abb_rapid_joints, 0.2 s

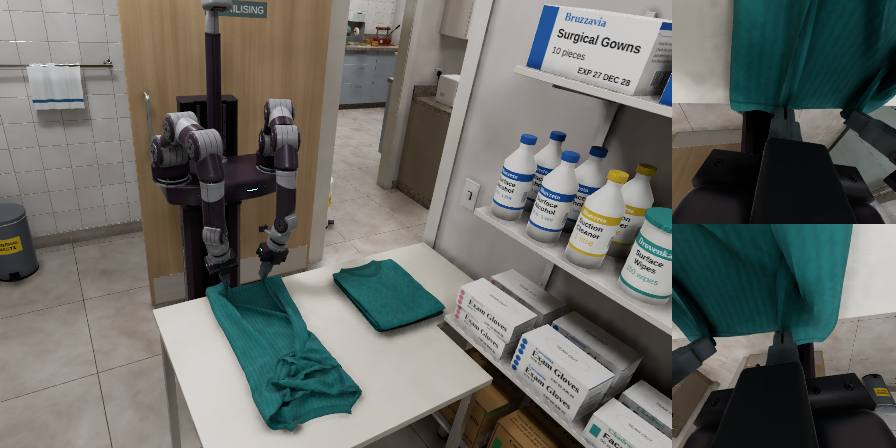R joints -9 45 33 98 50 16 -39, 347 -94 846, -16 19 -97, -5 -98 -19, 2. L joints -15 33 59 76 46 24 -28, 351 40 846, -16 -26 -95, 3 -96 26, 2. Torso joints 799. Base. Camera 1596 -488 1815, -73 48 -48, 49 86 10
T_ROB_R: MoveAbsJ [-9.1,45.3,33.3,98.3,50.2,16.4,-38.7], vmax, fine, tool0;
T_ROB_R: g_MoveTo 2.0;
T_ROB_L: MoveAbsJ [-15.4,32.9,58.7,76.0,45.9,24.3,-28.3], vmax, fine, tool0;
T_ROB_L: g_MoveTo 2.2;
Set_torso [798.7];
Set_base [0.0,0.0,0.0];

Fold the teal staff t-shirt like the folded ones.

T_ROB_R: MoveAbsJ [-9.1,44.3,35.5,98.2,50.4,16.7,-42.4], vmax, fine, tool0;
T_ROB_R: g_MoveTo 0.2;
T_ROB_L: MoveAbsJ [-16.1,32.2,59.9,76.6,46.7,24.4,-29.4], vmax, fine, tool0;
T_ROB_L: g_MoveTo 0.0;
Set_base [0.2,0.0,0.0];
